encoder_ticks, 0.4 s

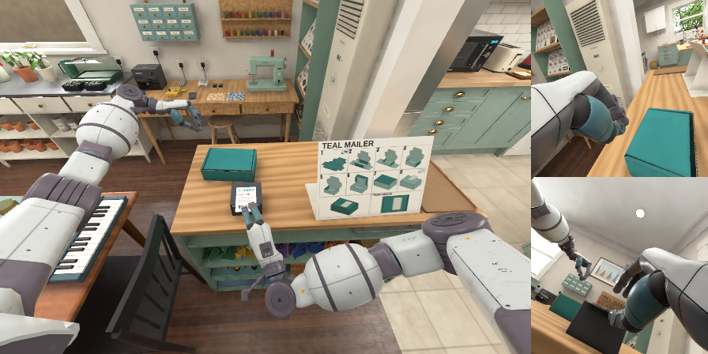R joints 66 29 -121 118 -71 -91 111, 477 97 96, 86 39 -32, 29 14 95, 33, tips 22 32 153, 33 84 155, 9 86 154. L joints 64 39 -26 51 104 -79 -51, 830 377 203, -2 -52 -85, -64 66 -39, 0, tips 21 -54 151, 32 -62 154, 7 -61 153. Torso joints 559. Base. Head 6 46. Camera 122 8 660, 69 7 -72, 10 -99 0
2802,2374,668,3395,1243,1011,3312,33,22,32,153,33,84,155,9,86,154,2773,2489,1751,2629,3234,1147,1469,0,21,-54,151,32,-62,154,7,-61,153,559,0,0,2048,2113,2570

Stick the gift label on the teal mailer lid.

2791,2365,666,3371,1233,1011,3327,37,22,29,153,33,86,155,9,86,154,2774,2489,1748,2627,3231,1147,1469,0,26,-82,138,28,-41,144,7,-52,149,559,0,0,2048,2113,2570
